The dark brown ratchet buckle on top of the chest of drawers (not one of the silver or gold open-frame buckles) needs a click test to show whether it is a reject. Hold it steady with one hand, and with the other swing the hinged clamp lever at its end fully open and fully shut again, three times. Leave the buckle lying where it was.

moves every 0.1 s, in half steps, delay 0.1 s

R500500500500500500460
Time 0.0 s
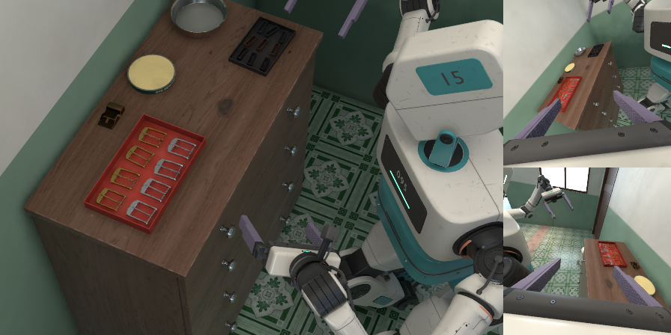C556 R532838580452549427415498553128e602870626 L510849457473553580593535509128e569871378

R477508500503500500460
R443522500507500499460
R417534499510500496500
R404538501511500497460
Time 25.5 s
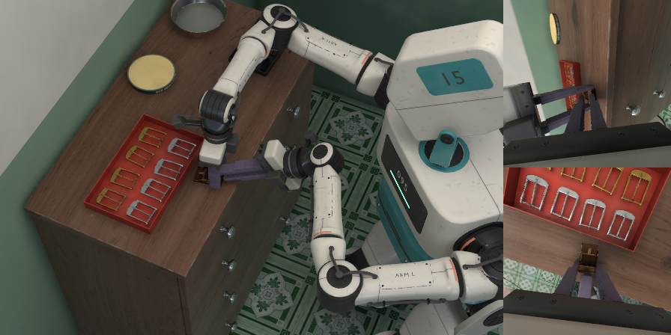C556 R478905521498600500523500597040e512849587 L481900520415550520548587488012e541867432

L500508500
hold
hold
L490506501
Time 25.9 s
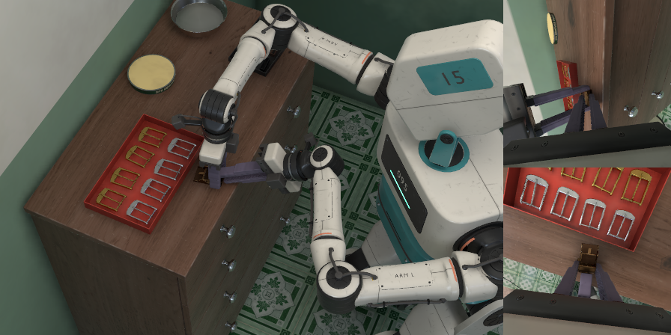C556 R478905521498600500523500597040e512848587 L482902520416550520548587488012e541867432

R503514500 L484510502
R506520500 L489508503
R507528501 L490504501
R511538503 L486488503
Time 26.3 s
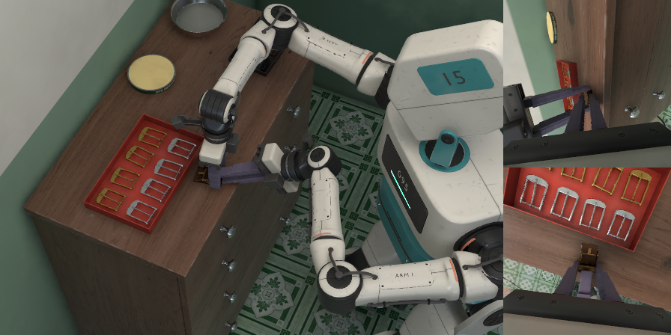C556 R478905521498600500523500597040e512849588 L480902520416550520549587488012e541867432

R516548504 L480470503
R517550506 L476456502
R517552506 L472440503
L472438503
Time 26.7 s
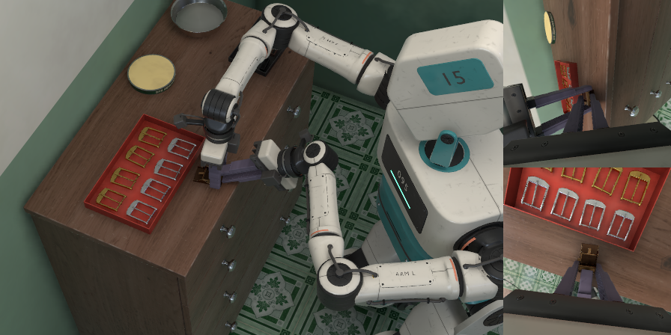C556 R478905521495600500524501597040e512849588 L478897521417552520551585488012e540864433

hold
hold
hold
hold
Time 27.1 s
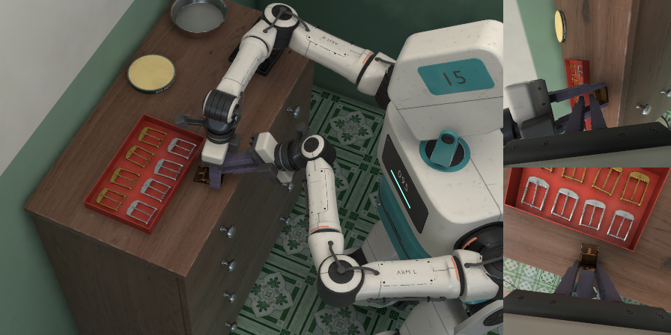C556 R478905521495600500523501597040e512849588 L477893521416550520549587488012e540862433

hold
L494504500
hold
hold
hold
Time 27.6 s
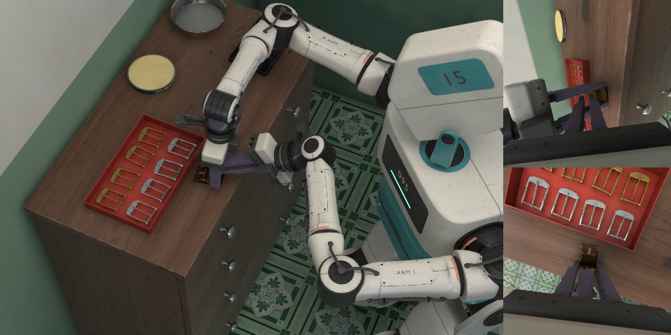C556 R478905521495600500523501597040e512849588 L476894521416550520548587488012e540862433

R510532501 L483504506
R504516499 L470508510
R503512497 L479514507
L496516501
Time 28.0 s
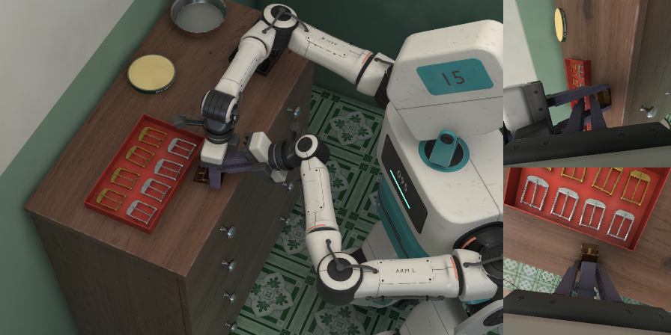C556 R478905521497600500523500597040e512849588 L473895522416550520549587488012e540863434

L508514497
L518512496
L527510493
L527512493
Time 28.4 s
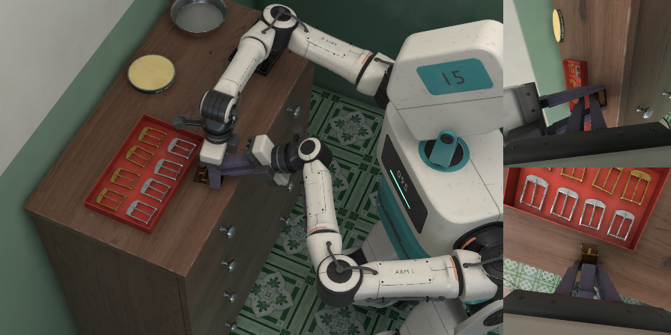C556 R478905521497600500524500597040e511849588 L477897521415550520548587488012e540864433

L514510494499500496500
R503512500 L504518499499500493500
L500548500497500489500
L499576501496500484500
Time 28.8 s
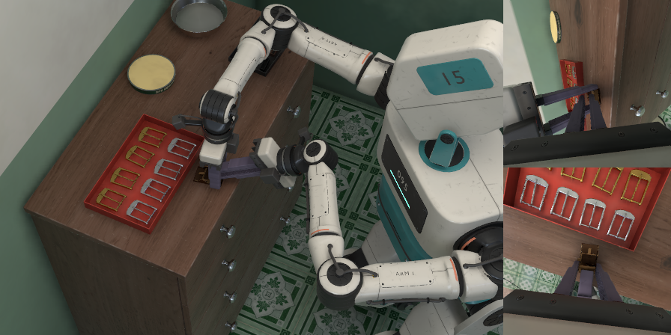C556 R478905521498600500524500597040e511849588 L478899521417551520550586488010e540865432

L499578501496500484500
L499566501
L500526500499500493500
L497490497500500497500
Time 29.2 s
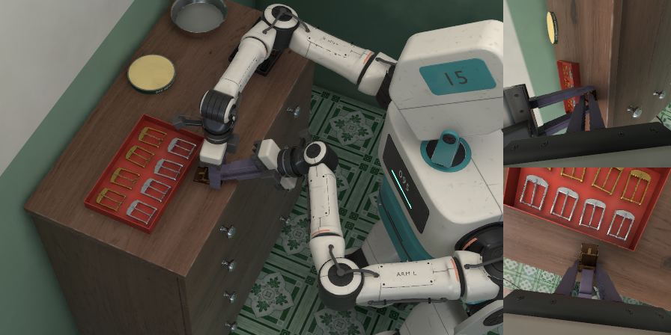C556 R478905521497600500524500597040e511849587 L479900521417552520550586488011e540865433

L503486497501500501500
L511490494501500504500
L521506496500500503500
L520510494
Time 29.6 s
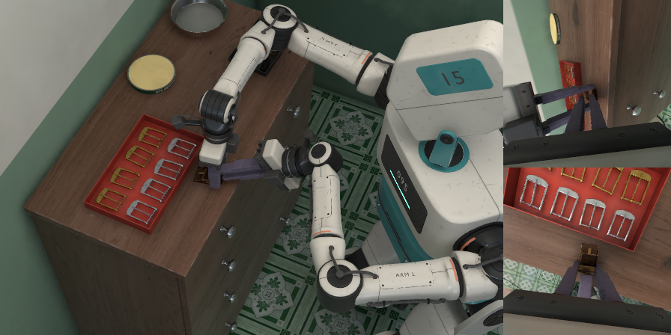C556 R478905521498600500523500597040e511849588 L482899520416550520549587488012e540865431

L513508496
hold
hold
hold
hold
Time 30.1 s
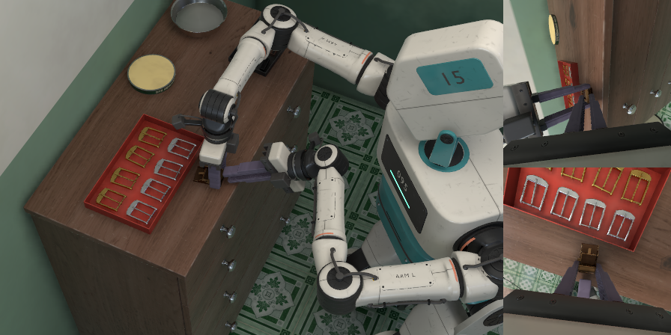C556 R478905521498600500523500597040e512849588 L484900519416550520549587488012e541865431

hold
L501502501
hold
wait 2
R500506500500500494514 L517488483e503504483
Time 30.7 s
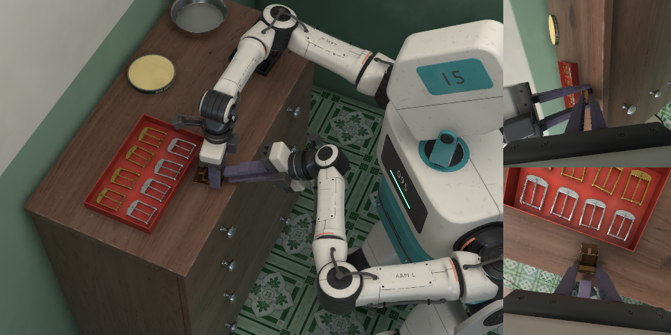C556 R478905521498600500523500597040e511849588 L484900520416550520549587488012e541865431

R500500500 L534474463e504494465
Re500498497 L531472443
R500500500500500500500 L519476432
R500498500507502513500 L509480425
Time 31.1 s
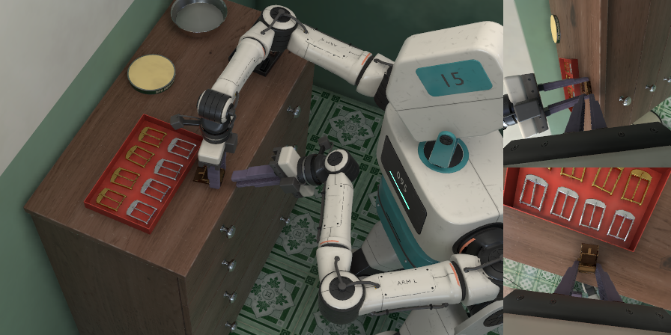C556 R478905521499600500523500597054e511848587 L490895510416550520549587488012e542863419

R501496499516502524500 L502486421
R501494499520504531500 L497488421
R501496499521504532500 L492488422
R500498500520504531500 L492492428
